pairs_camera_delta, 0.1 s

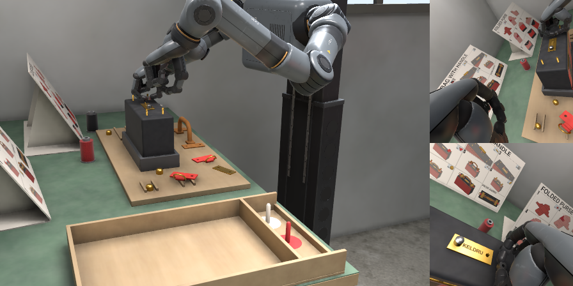R -207 -132 1459, -1 95 33, -99 3 -12, 1, tips 17 32 107, 25 55 109, 6 44 66, -13 41 59. L -110 -110 1085, 1 95 33, 92 12 -38, 0, tips 17 -40 107, 24 -51 108, 6 -44 68, -13 -41 61. Base. Camera 519, 1 -95 -32

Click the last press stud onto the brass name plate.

R: position x=-2 y=-7 z=+9 rotation rx=+0.1 ry=+0.0 rz=+0.0 grip=-1 thumb thumb_x=+1 thumb_y=+3 thumb_z=-1 index index_x=+0 index_y=-3 index_z=-2 middle middle_x=+0 middle_y=+0 middle_z=+0 ring ring_x=+0 ring_y=+0 ring_z=+0 | L: thumb thumb_x=+1 thumb_y=-2 thumb_z=-1 index index_x=+0 index_y=+2 index_z=-1 middle middle_x=+0 middle_y=+0 middle_z=+0 ring ring_x=+0 ring_y=+0 ring_z=+0 | base forward=+0 left=+0 turn_left=+0.0
